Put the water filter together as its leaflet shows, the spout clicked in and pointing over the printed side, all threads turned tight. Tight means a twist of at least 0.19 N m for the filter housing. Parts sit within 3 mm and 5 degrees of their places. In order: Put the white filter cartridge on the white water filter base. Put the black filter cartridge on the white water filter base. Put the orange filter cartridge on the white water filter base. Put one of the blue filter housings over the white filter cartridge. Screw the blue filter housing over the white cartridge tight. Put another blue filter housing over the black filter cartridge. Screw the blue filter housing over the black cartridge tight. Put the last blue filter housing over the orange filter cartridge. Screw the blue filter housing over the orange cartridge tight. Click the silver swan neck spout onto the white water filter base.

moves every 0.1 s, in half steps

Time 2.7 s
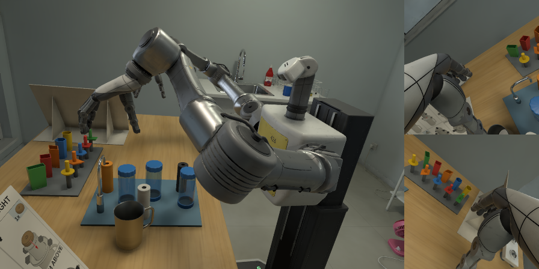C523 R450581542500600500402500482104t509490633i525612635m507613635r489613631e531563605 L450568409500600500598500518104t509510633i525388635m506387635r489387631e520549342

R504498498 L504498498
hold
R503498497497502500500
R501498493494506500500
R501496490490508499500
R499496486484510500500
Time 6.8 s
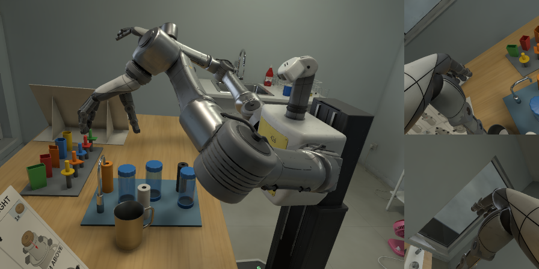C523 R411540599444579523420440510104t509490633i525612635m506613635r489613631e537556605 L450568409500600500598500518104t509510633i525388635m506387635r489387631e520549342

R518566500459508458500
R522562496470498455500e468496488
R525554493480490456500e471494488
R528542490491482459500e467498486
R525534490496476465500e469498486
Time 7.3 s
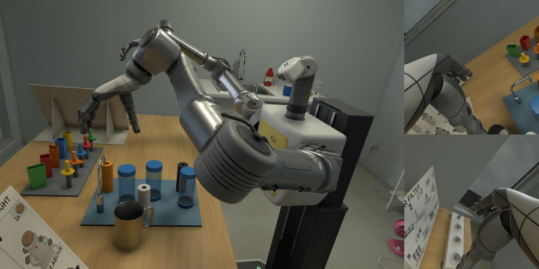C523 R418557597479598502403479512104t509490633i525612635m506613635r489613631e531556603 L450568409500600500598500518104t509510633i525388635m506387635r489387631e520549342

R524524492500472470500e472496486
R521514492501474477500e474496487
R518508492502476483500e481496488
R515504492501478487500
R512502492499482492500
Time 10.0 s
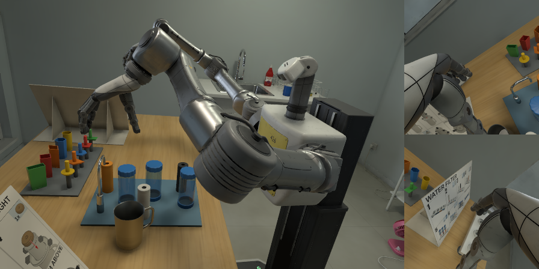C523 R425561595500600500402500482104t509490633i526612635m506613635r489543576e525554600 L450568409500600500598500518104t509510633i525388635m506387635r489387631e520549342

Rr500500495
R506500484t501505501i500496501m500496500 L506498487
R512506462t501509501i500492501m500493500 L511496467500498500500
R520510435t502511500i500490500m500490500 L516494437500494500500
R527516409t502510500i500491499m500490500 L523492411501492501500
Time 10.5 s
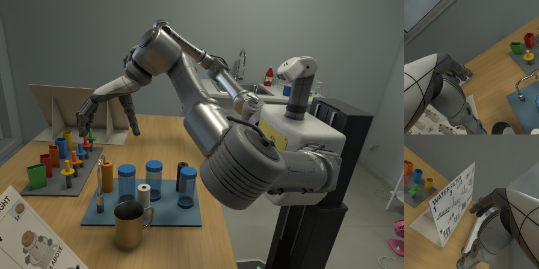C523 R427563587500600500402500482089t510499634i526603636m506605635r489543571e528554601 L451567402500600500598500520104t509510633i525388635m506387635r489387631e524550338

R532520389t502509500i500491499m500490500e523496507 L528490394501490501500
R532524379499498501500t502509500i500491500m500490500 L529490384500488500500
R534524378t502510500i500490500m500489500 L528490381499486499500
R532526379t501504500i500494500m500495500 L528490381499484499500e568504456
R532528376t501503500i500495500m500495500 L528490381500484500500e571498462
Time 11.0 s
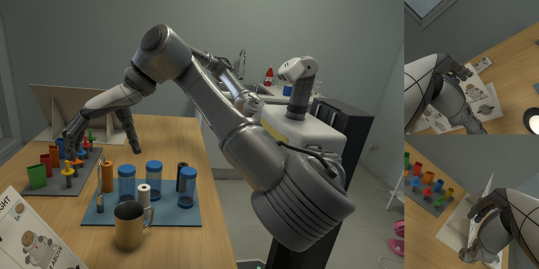C523 R435570555499600501402499482060t512513634i526589635m506590635r489543571e531554602 L458565371500600500595500532104t509510633i525388635m506387635r489387631e543552323

R532528376t500502500i500498500m500498500 L530488379500486500500
R532526376t501513499i499494500m500493499r500501498 L531490381500486500500
R532524376t500501500i500499500m500498500r500501500 L530490379499484499500
R534526378t500505500i500497500m500496500 L530490379497484500500
R534526378t499495500i501502500m500502500r500500501e428506458 L530490382499484501500
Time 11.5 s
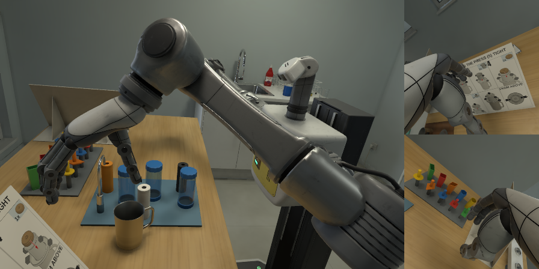C523 R443578521499600500402499482050t513519634i525584635m506585635r489544571e518556596 L466563337500600500589500545104t509510633i525388635m506387635r489387631e562553315

R534526378e422504447 L530488382500486500500
R532526379i500502500e418502435 L530490382500486500500
R532528379 L527490388497486500500
R532526379 L525490397497490500500
R533526382500498500500 L521492417499492501500
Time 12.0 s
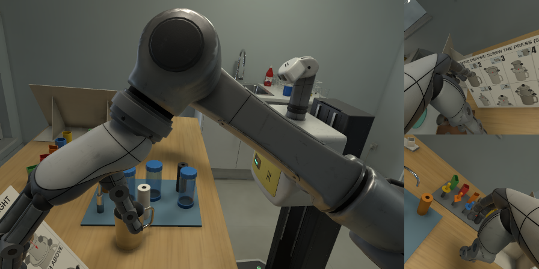C523 R452586487499600500402499482055t513515634i526586635m506586635r489544571e496556578 L473560305500600501583499555104t509510633i525388635m506387635r489387631e572554312

R534526380 L516494442499494501500
R534528380 L511494467497496500500
R533526382e441500383 L505496488
R533528382
R533526382
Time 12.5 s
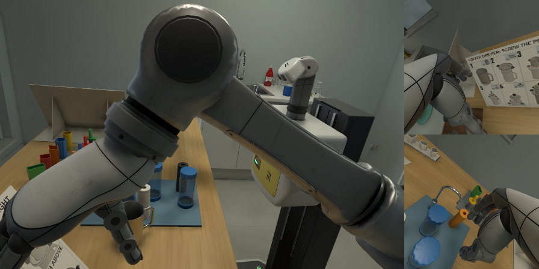C523 R460593457499600501402500481055t513515634i526586635m506586635r489544571e478557547 L475560296500600500581500558104t509510633i525388635m506387635r489387631e574554312

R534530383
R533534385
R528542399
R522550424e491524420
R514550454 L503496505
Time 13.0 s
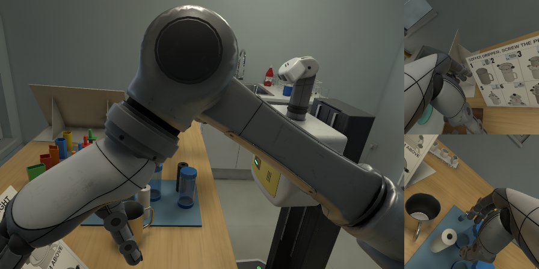C523 R468603425500600501402500481055t513515634i526586635m506586635r489544571e472561516 L475560296500600500581500558104t509510633i525388635m506387635r489387631e574554312

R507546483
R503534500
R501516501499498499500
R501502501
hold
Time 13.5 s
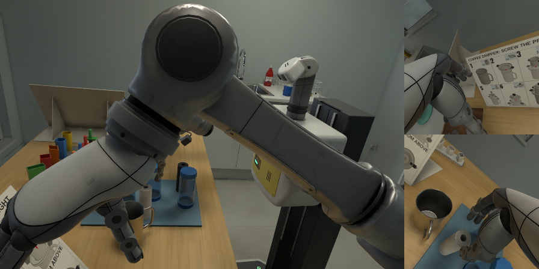C523 R469612421500600500402500480055t513515634i526586635m506586635r489544571e471565513 L475560296500600500581500558104t509510633i525388635m506387635r489387631e574554312

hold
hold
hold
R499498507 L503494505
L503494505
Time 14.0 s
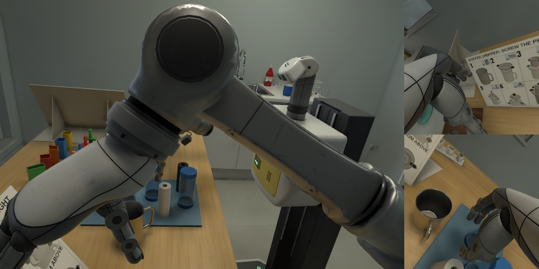C523 R469612421500600500402500480055t513515634i526586635m506586635r489544571e471566513 L475559296500600500581500558104t509510633i525388635m506387635r489387631e574554312

R500498506
hold
hold
hold
R491496486
R478492467
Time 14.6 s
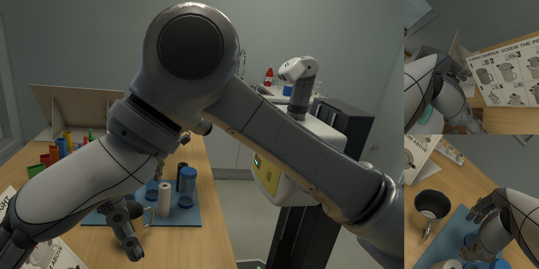C523 R468612420500600500402500480055t513515634i526586635m506586635r489544571e471566513 L475559297500600500581500558104t509510633i525388635m506387635r489387631e574554312

R466486448
R455482433
R446478420
R442478414e518488420
R447478421
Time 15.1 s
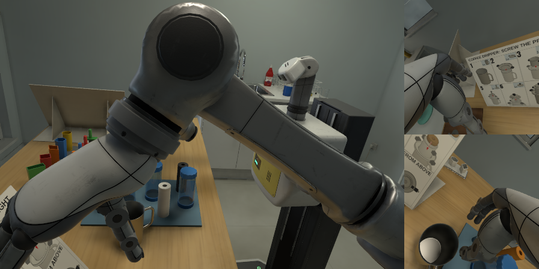C523 R454608400501600501402501480055t513515634i526586635m506586635r489544571e474563495 L475559296500600500581500558104t509510633i525388635m506387635r489387631e574554312

R455480433
R466486451
R477490466
R489492485
R499496499
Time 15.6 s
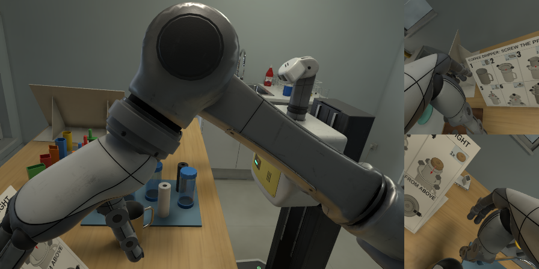C523 R446605388501600501402501480055t513515634i526586635m506586635r489544571e478563483 L475559297500600500581500558104t509510633i525388635m506387635r489387631e574554312

hold
hold
hold
B497495503
B493485508
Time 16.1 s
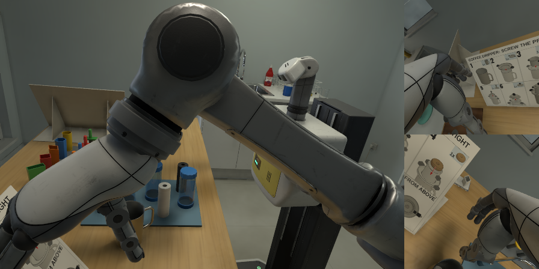C523 R446605387500600501402500480055t513515634i526586635m506586635r489544571e478563483 L476560296500600500581500558104t509510633i525388635m506387635r489387631e575554313

B488475514
B483466519
B479458523
B477451527
B475446530
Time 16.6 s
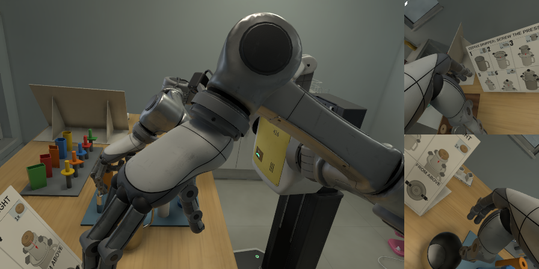C523 R458604398500600500404500472055t513515634i526586635m506586635r489544571e483563496 L495559310500600500576500564104t509510633i525388635m506387635r489387631e592553333

B473443532
R500498503 B472442533
B473442533
B474445531
B476450528
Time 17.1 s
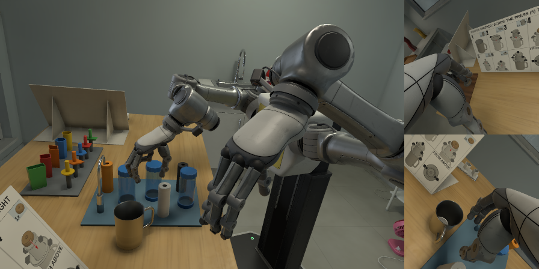C523 R474604413500600500408500462055t513515634i526586635m506586635r489544571e488563515 L521559330500600500569500573104t509510633i525388635m506387635r489387631e616554367

B479456524
L500500500 B483464520
B487473515
B491483510
hold
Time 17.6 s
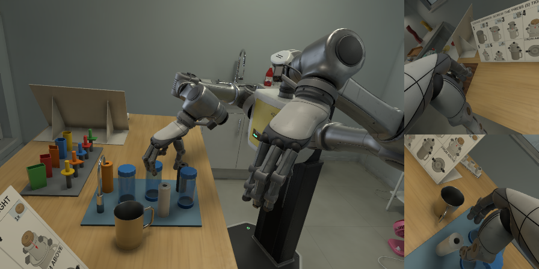C523 R483604426500600500411500455055t513515634i526586635m506586635r489544571e490563526 L536559346500600500563500578104t509510633i525388635m506387635r489387631e627554388

hold
hold
hold
hold
hold
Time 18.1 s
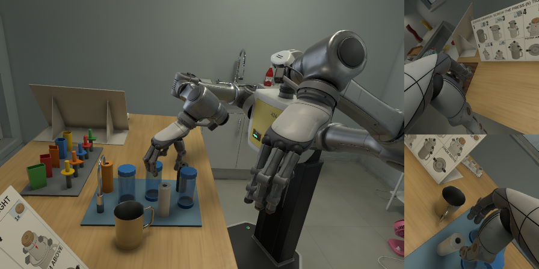C523 R484605425500600500411500454055t513515634i526586635m506586635r489544571e489563526 L537559346500600500563500578104t509510633i525388635m506387635r489387631e628554388

hold
hold
R500514503
R498528506500502500500
R498532506
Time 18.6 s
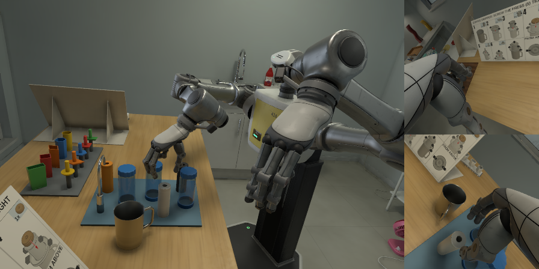C523 R483608426500600500411500455055t513515634i526586635m506586635r489544571e489565526 L537559346500600500563500578104t509510633i525388635m506387635r489387631e628554388

R502528504
R503518503 L502496504
hold
hold
hold
hold
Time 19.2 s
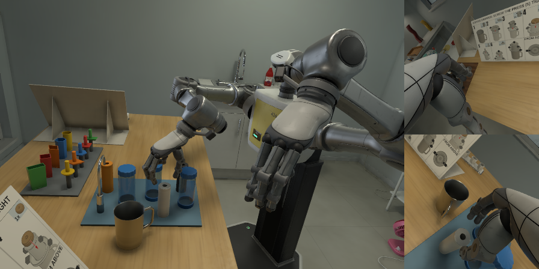C523 R484612426500600500411500455055t513515634i526586635m506586635r489544571e488567526 L537559346500600500563500578104t509510633i525388635m506387635r489387631e628554388

R500520506
R502542507
R500548506
R500540503497500500500
R503524503
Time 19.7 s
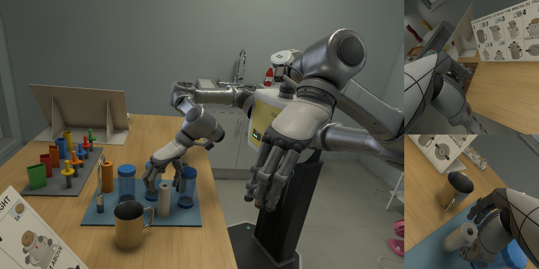C523 R483622426500600500411500455055t513515634i526586635m506586635r489544571e487573527 L537559346500600500563500578104t509510633i525388635m506387635r489387631e627554388

hold
hold
hold
Rt500502500i500498500m500499500
Rt501505500i500495500m500496500
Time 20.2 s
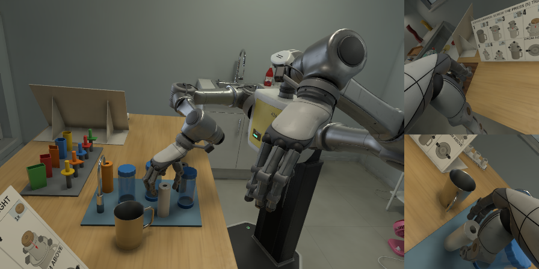C523 R484623426500600499411500455053t513516634i526585635m506586635r489544571e487574527 L537559346500600500563500578104t509510633i525388635m506387635r489387631e628554388

hold
Rt501504500i500495500m500496500
Rt501503500i500495500m500496500
Rt500503500i500495500m500496500
Rt500503500i500495500m501496500
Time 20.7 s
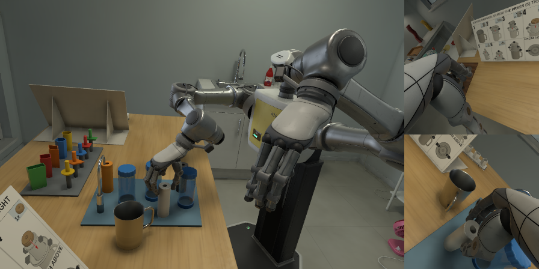C523 R484623426500600499411500455039t514522634i526576635m506579635r489544571e487574527 L537559346500600500563500578104t509510633i525388635m506387635r489387631e628554388

Rt500503500i500495500m501496500
Rt500503500i500495500m500496500
Rt500499500i500501500m500496500
Ri500501500m500496500
Rt500501500i500499500m500501500
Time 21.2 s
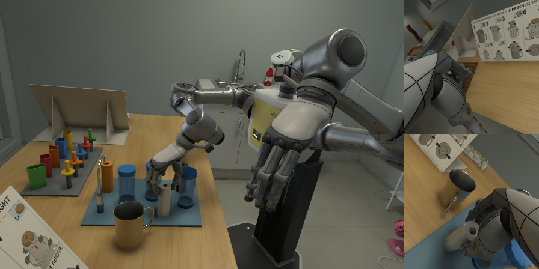C523 R484623426500600499411500455036t514522634i526575636m507574635r489544571e487574527 L537559346500600500563500578104t509510633i525388635m506387635r489387631e628554388

Rt501509499i499495499m500499499r500500499
Rt501514498i499492499m500496499r500500497
R500494503t501510499i499494499r500500497
R500474503t500511498i499493498m499494498r500500497e504480498
R500448503501500499500t500512498i499493498r500500497
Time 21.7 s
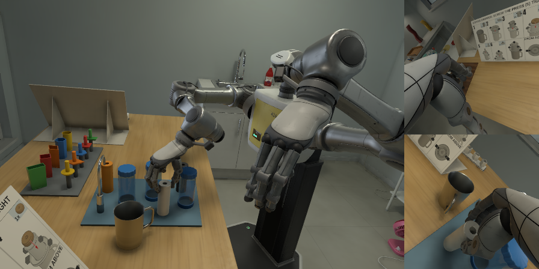C523 R483619426500600499411500455032t514525634i525573635m507574635r489544567e487572527 L537559346500600500563500578104t509510633i525388635m506387635r489387631e628554388

R500416506t501513497i499493498r500500497
R499392507t501514497r500501497
R496378510t500514496i499493498r500501497
R495372514t500514497i499492498m500494498r500501497e519430503
R493372523t500514497r500501497e518428510
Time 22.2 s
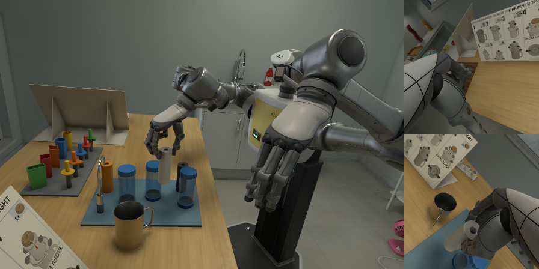C523 R482589428501600500411501455032t514525634i525573635m506573635r489545562e490556528 L537559346500600500563500578104t509510633i525388635m506387635r489387631e628554388

R489372530t500515497e516434512
R483378541t500515497r500501498e512440519
R479388554t500515496i499491498e506446529
R473408567t500516496m500493498e494458543
R468432578t500517496e481472555
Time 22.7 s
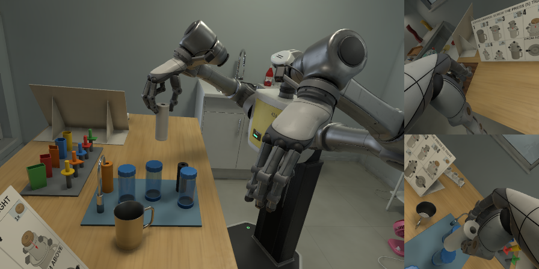C523 R476560442500600500411500455032t514525634i526573635m506573635r489546560e491540537 L537559346500600500563500578104t509510633i525388635m506387635r489387631e627554388

R459458595t500517496e467488573
R453474608t500517496i499490497e461498586
R450482616t499517496e462504597
R449484618t499517496
R449486621t499517496
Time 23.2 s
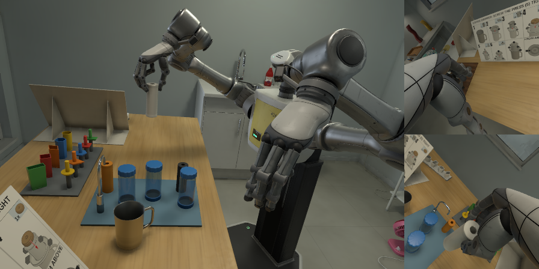C523 R463553472500600499411500455031t514525634i526572635m506573635r489546560e481539563 L537559346500600500563500578104t509510633i525388635m506387635r489387631e628554388

R449486621t499517496
R448484619t499517496
R448484619t499517496i498491498e494508597
R448486619t499517496e501508595
R449484621t499517496e505510590
